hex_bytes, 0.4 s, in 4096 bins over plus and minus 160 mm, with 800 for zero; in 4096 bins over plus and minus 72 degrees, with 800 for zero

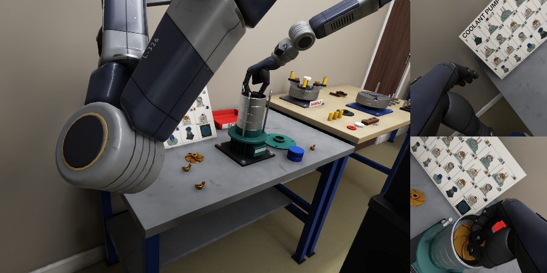R 198 254 904, 0 100 0, -84 0 55, 17, tips 17 32 123, 24 63 125, 5 63 125, -10 41 58, -21 41 52. L -164 156 590, 0 100 0, 41 0 -91, 96, tips 15 12 123, 21 -106 124, 4 -106 125, -13 -107 122, -28 -104 102. Base. Camera 491, 4 43 90, 100 -8 0

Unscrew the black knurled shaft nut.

7F080D7F98047F9680FBE7E68018098008008007FF8017F37F580E7EE8008008007FA7FF802800800800000800800800800800800800800800800800800800800800800800800
